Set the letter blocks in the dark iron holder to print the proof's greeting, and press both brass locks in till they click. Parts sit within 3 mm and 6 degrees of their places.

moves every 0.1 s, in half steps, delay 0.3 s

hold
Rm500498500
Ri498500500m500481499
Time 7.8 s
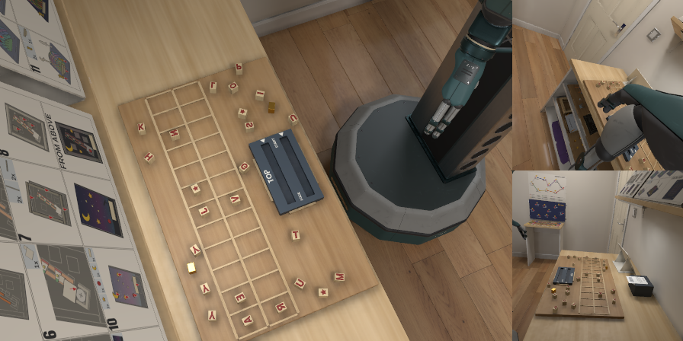C567 R603747388500600500445500416096t515488623i521606624m504606625e593617379

Ri496500500m500456485
Ri495500500m501445462
Rm502460457
Ri498500500m502483470
hold
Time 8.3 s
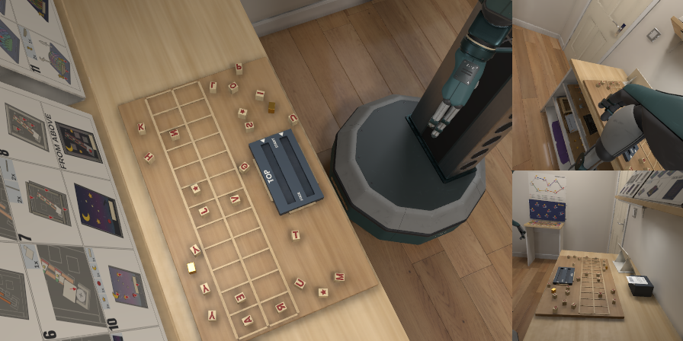C567 R603747388500600500445500416086t515488623i518605624m504571617e593617379

Rm500499494
Rt500501500i500499500m500500495
R486496494500504500500t500512501i500489501
R464492485500508500500t500513501i500487501
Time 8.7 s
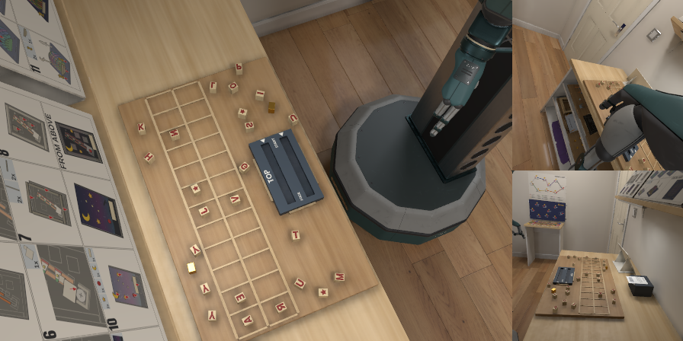C567 R603747388500600500445500416072t515488623i516605624m506543579e593617379

R438486479500514500500t500514501i500485501
R416478477500518500500t500513500i500486500
R406470479500520500500t500513500i500487500
R402464485500520500500t500513500i500488500
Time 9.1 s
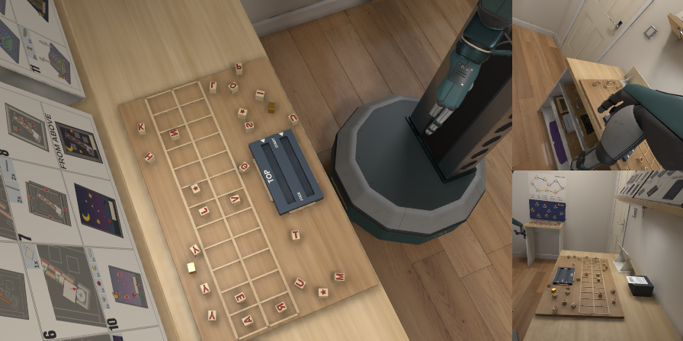C567 R598746386500600500442500419054t515499624i516593625m506544574e591614380

R400458491500520500500t500511500i500489500
R402454499500520500500t500510500i500495500
R404452505500520500500t500498500i500499500
R406450511500518500500t501508499i501488498m500500498
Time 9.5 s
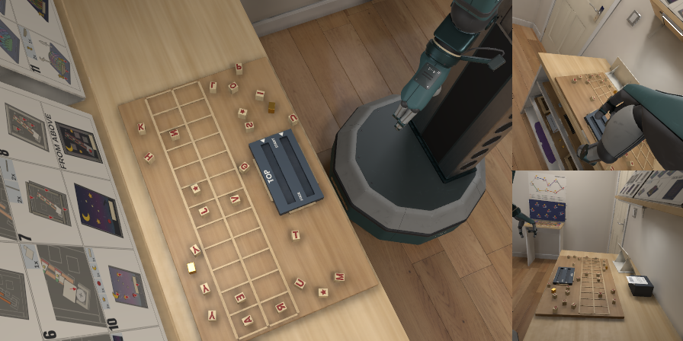C567 R579740381500600500430500428030t515515625i516577625m506544574e585602392

R408446519502518500500t500503500i499498500m499500500
R412444523500518502500t501514497i501489497m500500499
R424448525500516502500t499499500i499504501m500500501
R442458523500512500500
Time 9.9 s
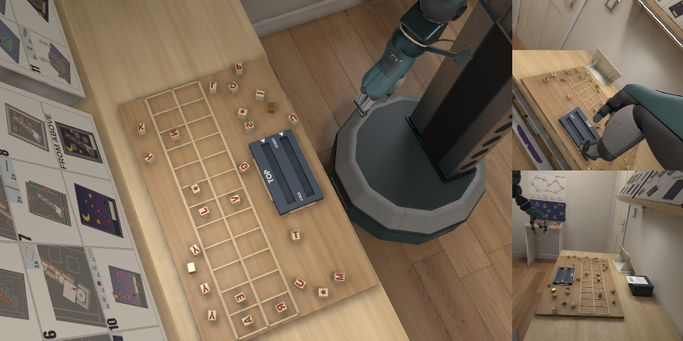C567 R559729382500600500421500439019t516522624i516567625m506544573e583590404

R462472517500508500500
R484488510
R496498504
hold
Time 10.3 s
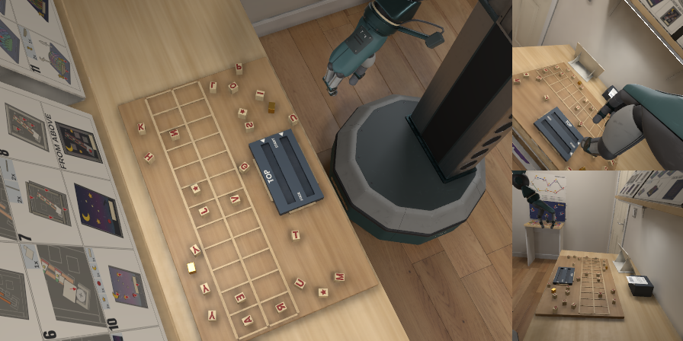C567 R544719386500600500415500448018t515524624i515570625m506543574e585581415

hold
R500502502
R500512500e500512500
R500524500e500524500
R500534500e502534502
R500542500e500542500
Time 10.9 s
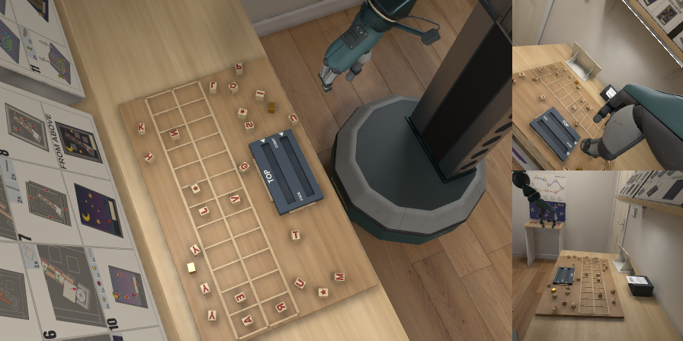C567 R543718387500600500414500449020t515523624i515570626m506544574e585581416

R500550500e496550498
R500552500500500500500e494550496
R500548500e496546498
R500542500e500542500
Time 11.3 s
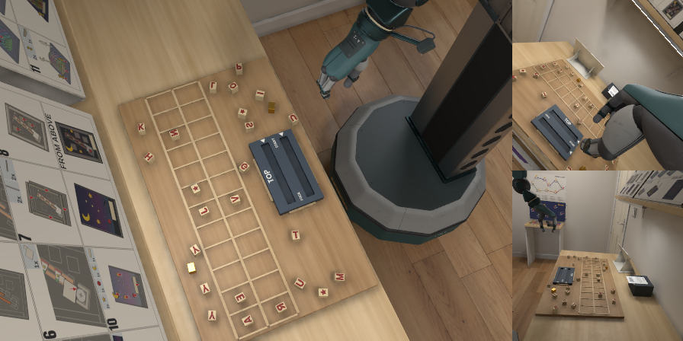C567 R543726387500600500414500449020t515523624i515570626m506544574e585588416

R500540500e502540500
R500542502e500542500
R500542500e500542500
R500542500e500542500
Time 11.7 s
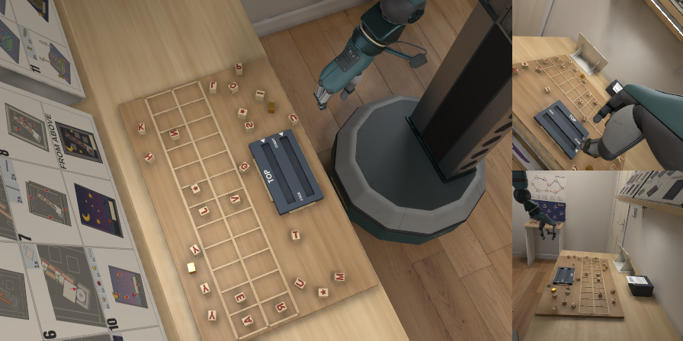C567 R543736387500600500414500449020t515523624i515570626m506544574e584598415

R500540500e502540500
R500542500e500542500
R500542500e500542500
R500540500e500540500
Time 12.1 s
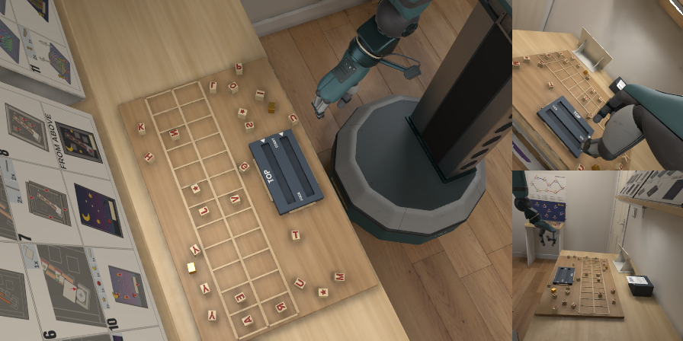C567 R543745387500600500414500449020t515523624i515570626m506544574e584607415

R500538500e502538502
R500542500e500542500
R500542500e500542500
R500540500e500540500
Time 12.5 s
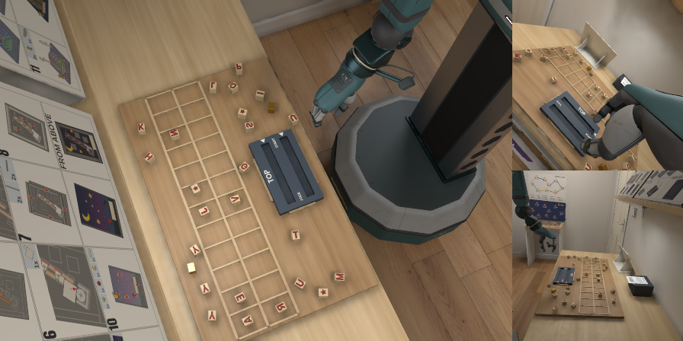C567 R543754387500600500414500449020t515523624i515570626m506544574e584616415

R500534502e504534502
R500524502e508526506
R500512500e506514504
hold
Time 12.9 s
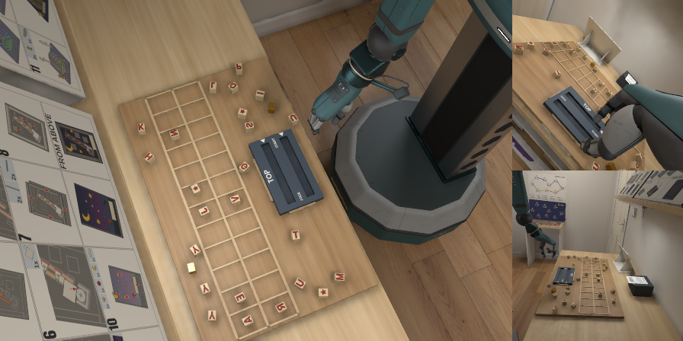C567 R543763387500600500414500449020t515523624i515570626m506544574e584625415

hold
hold
hold
B502500500
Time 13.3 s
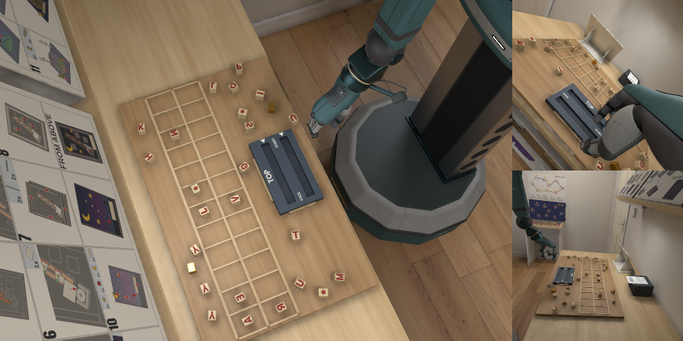C567 R543766387500600500414500449020t515523624i515570626m506544574e585629416

B510500500
B525500500
B540500500
B550500500
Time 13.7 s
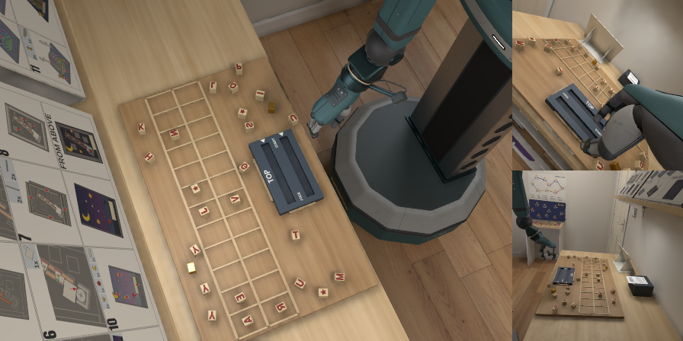C567 R543766387500600500414500449020t515523624i515570626m506544574e585629416

B551500500
B546500500
B534500500
B518500500
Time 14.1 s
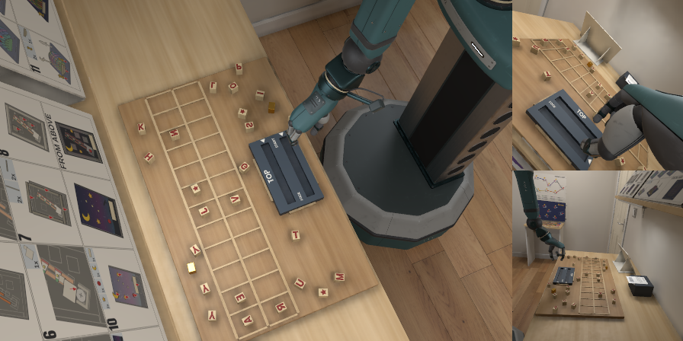C567 R529767381500600500414500449020t515523624i515570626m506544574e571629410

hold
hold
hold
hold
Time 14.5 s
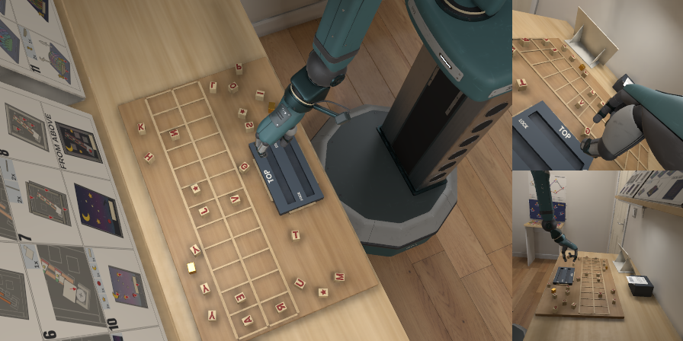C567 R514767375500600500414501449020t515523624i515570626m506544574e557629405

hold
hold
hold
E512497
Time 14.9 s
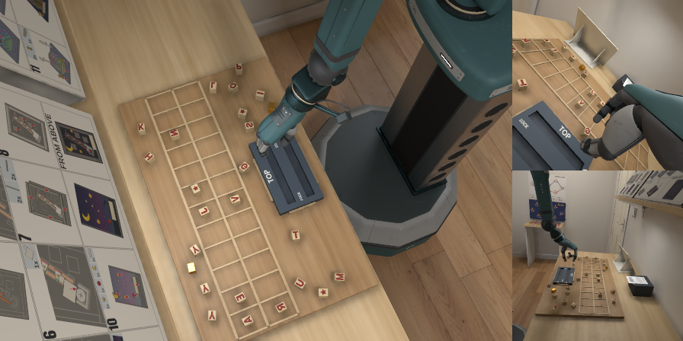C567 R515767375500600500414500449020t515523624i515570626m506544574e557629405

E534490
E557484
E565482
E550486
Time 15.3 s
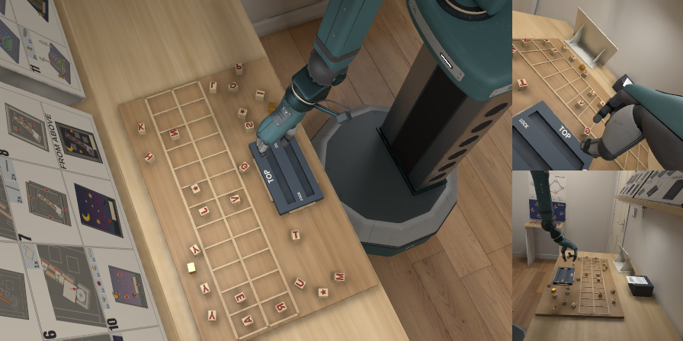C567 R515766375500600500414500449020t515523624i515570626m506544574e557629405

hold
hold
hold
hold
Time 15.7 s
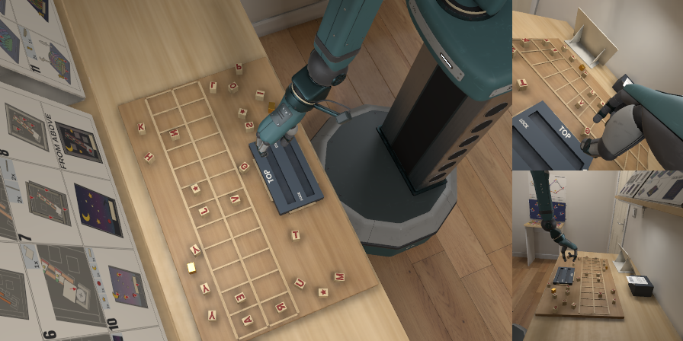C567 R515766375500600500414500449020t515523624i515570626m506544574e557629405

hold
hold
R496476499497508495500
R491448495495516488500
R479428485493522481500
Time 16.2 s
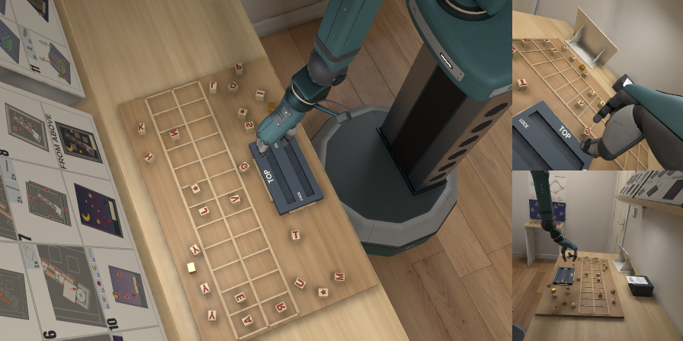C567 R515766375500600500414500449020t515523624i515570626m506544574e557629405

R466420475492528479500
R448428459490530478500
R435446446489530480500
R425466437489530482500
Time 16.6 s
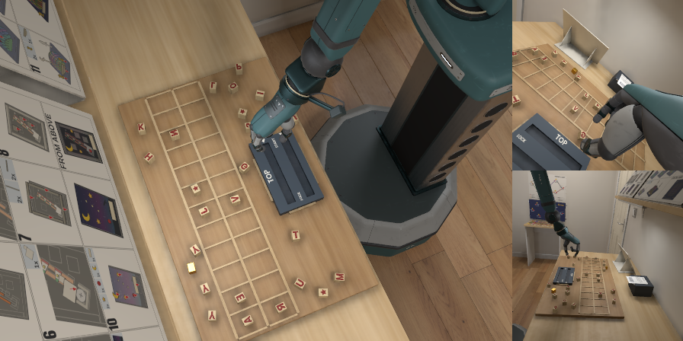C567 R512755373510599495409507460020t515522624i515570626m506544574e563622408

R422480434490530484500
R422490434490530484500
R422494434490530486500
R422492434486530490500
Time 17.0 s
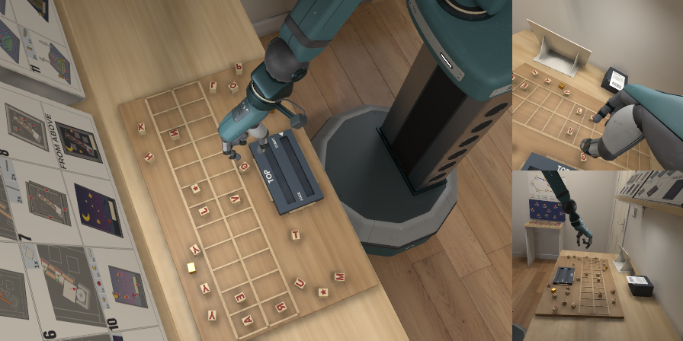C567 R499744361522596484404519481020t515522624i515570626m506544574e564621409

R424488435486530491500
R424488435485530493500
R424490435483530495500
R425494433482532498500
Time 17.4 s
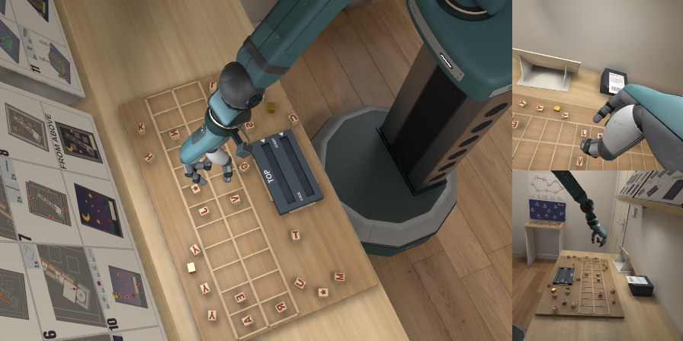C567 R482742345527592471404528500020t515522624i515570626m506544574e556631402

R426500433479532500500
R426510435479530502500
R426516435475530505500
R428518436473530506500
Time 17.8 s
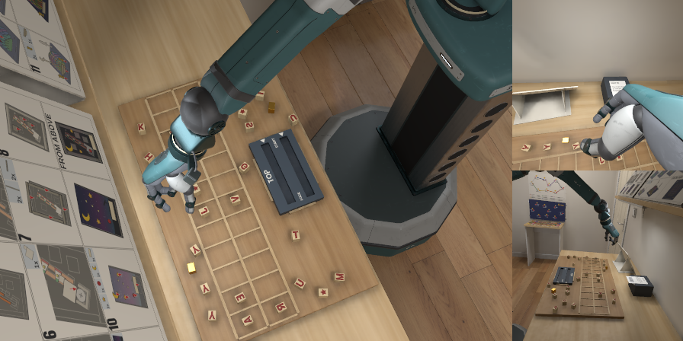C567 R466740330522586454408533519020t515522624i515570626m506544574e548644396

R431516439470528508500
R441512448472522508500
R454508461479516508500
R474504477486510506500
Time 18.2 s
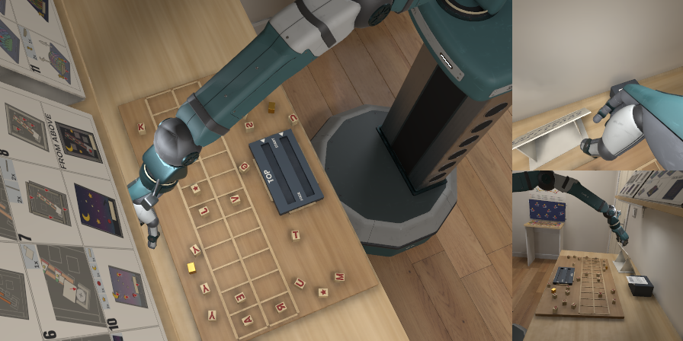C567 R450743316509577437413537532020t515522624i515570626m506544574e542663390

hold
hold
hold
hold
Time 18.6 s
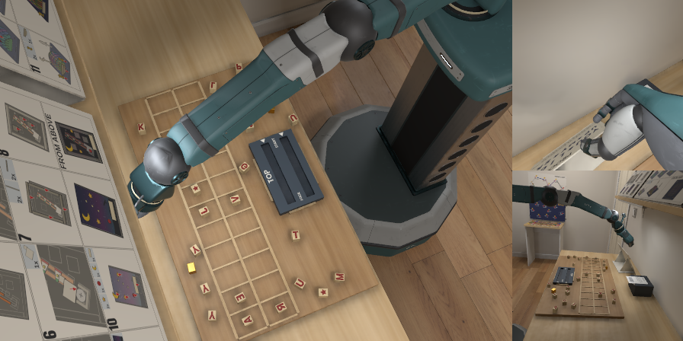C567 R442744308499568427415538537020t515522624i515570626m506544574e540681388

hold
R524500510502496501500
R555502517503492503500t500501500i500498500
R583506522507484504500t500505500i500494499m500500499
R600514523513476506500t500502500i500499500m500500501
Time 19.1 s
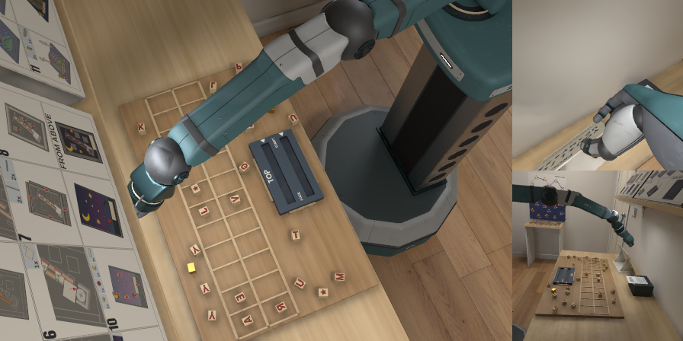C567 R442744308498568427415537536020t515522624i515570626m506544574e540681388

R606524516518468510500m500500501
R608528508521462513500
R606532502524456516500
R606534497526452517500
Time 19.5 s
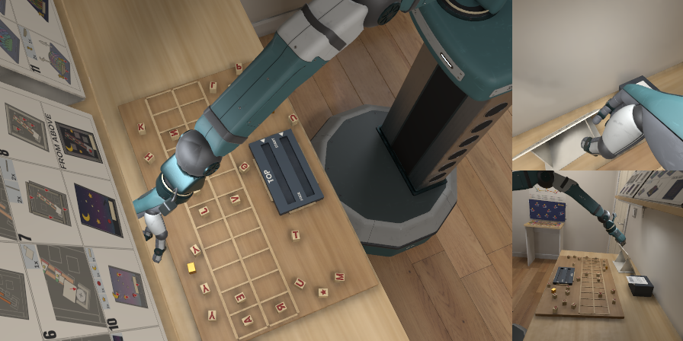C567 R457746312503572430410532529015t515525624i515567625m506543574e545658389

R600538493526450517500
R597538490526450518500
R593540489524450518500
R588540487524450518500
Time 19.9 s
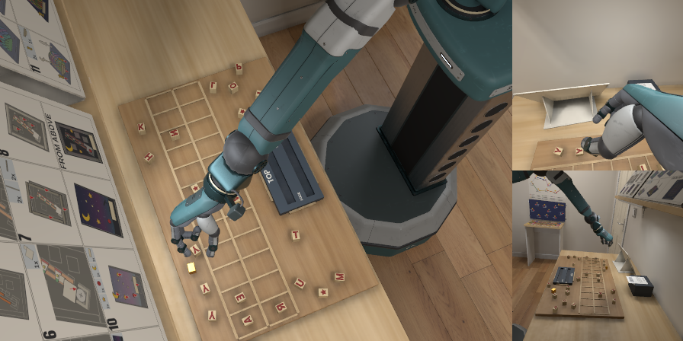C567 R480753314513583446402518503017t515525624i515569626m506543575e552647388

R584542484523450520500
R584544484521450519500
R582548486521450521500
R580552485521450521500
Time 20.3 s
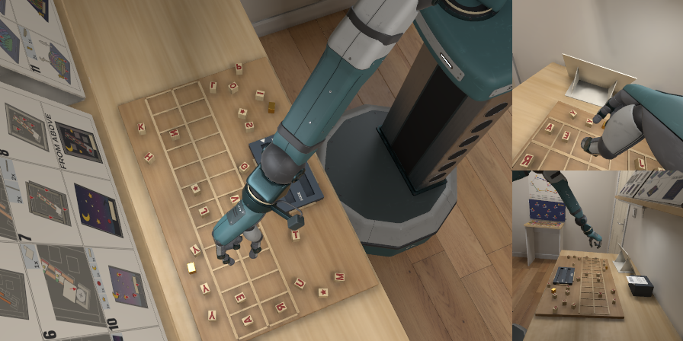C567 R500762314517593468405506469017t515525624i515569626m506543575e558645384

R576558484519450520500
R572562485517452520500
R556564488514462515500
R536556492508476509500
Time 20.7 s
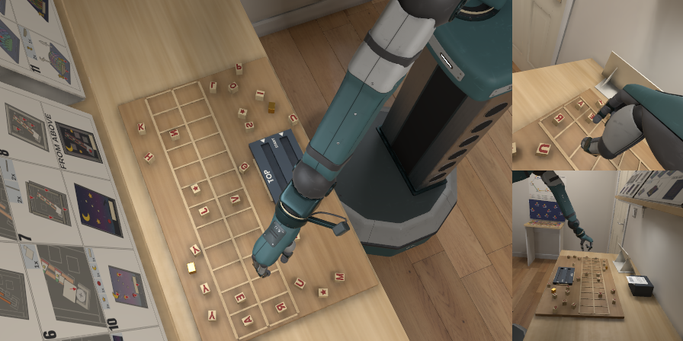C567 R517772312510599489423500436017t515525624i515569626m506543575e562648378

R518534495503488505500
hold
hold
R502498501
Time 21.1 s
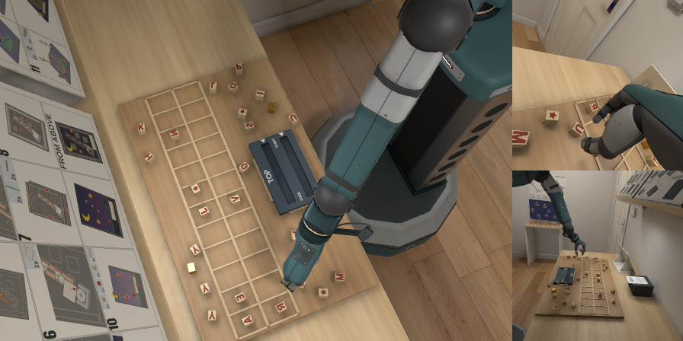C567 R528785310500600500444500417017t515525624i515569626m506543575e565656371

R500500500
R498504493
R498510487502498501500
R499516489
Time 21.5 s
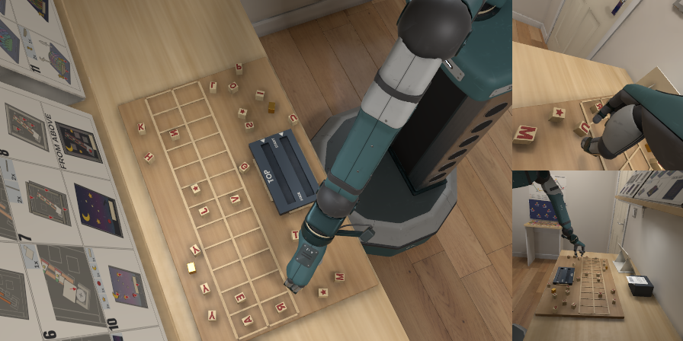C567 R529787310499600500446500416017t515525624i515569626m506543575e565657370

R499520496
R500522500
R500518500t500504500i500494500
R500510500
